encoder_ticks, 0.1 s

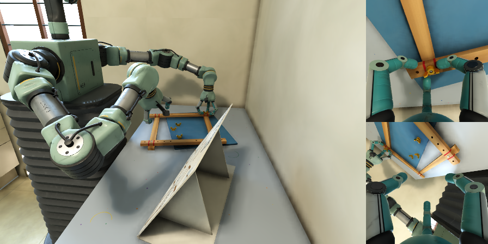R joints 58 39 -49 126 -113 90 31, 387 -29 207, -6 71 -70, -95 -26 -18, 87, tips 0 -54 147, 43 25 147, -43 25 147. L joints 87 38 -110 52 -101 84 -170, 613 395 35, 0 -1 -100, -92 -39 0, 42, tips 0 29 132, 25 -15 132, -25 -15 132. Torso joints 381. Base. Camera 583 -795 500, -9 91 -41, 99 11 1
2709,2487,1489,3476,761,3075,2399,87,0,-54,147,43,25,147,-43,25,147,3036,2486,794,2637,894,3002,115,42,0,29,132,25,-15,132,-25,-15,132,381,0,0,2048

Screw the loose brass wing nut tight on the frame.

2788,2388,1344,3464,551,3191,2661,79,0,-51,147,39,22,147,-39,23,147,3036,2486,794,2637,894,3002,115,42,0,29,133,25,-15,133,-25,-14,133,381,0,0,2048
